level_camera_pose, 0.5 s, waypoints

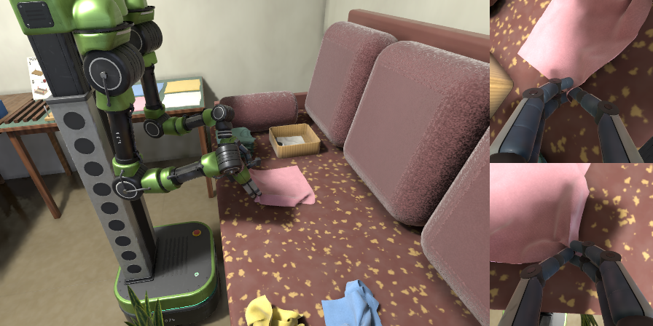R 3 687 843, 44 90 7, 30 -8 -95, 0, tips 0 -5 145, 12 6 147, -12 2 146. L -29 688 1038, 59 79 -15, -66 37 -65, 0, tips 0 2 145, 12 -6 147, -12 -4 146. Base. Camera 1454, -3 55 84, 100 5 0
R501672461544590507530492405000t500500500i500500500m500500500 L493672509559579485434537435000t500500500i500500500m500500500 B500500500

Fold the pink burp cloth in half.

R486676459540591506531493405000t500525485i500478489m500480489 L478676507558580484433535435000t500474483i500522488m500520489
